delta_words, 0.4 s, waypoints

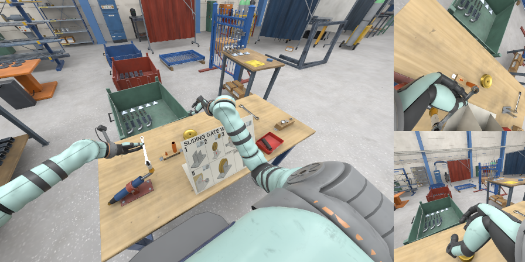R -28 378 502, -78 61 15, 19 0 98, 17, tips 14 19 91, 14 60 92, 5 36 62. L -255 482 374, 89 17 43, 30 -92 -26, 0, tips 13 -34 104, 20 -43 105, 5 -43 105. Base. Head -29 46. Camera 713, 0 72 69, 100 0 0

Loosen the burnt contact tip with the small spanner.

R left 1 up 1 near 1 tipaway 0 open 1t500500500i501501500m500500499 L left 16 down 1 near 11 ccw 10t503470483i496515492m498517489 B500500500 E500499
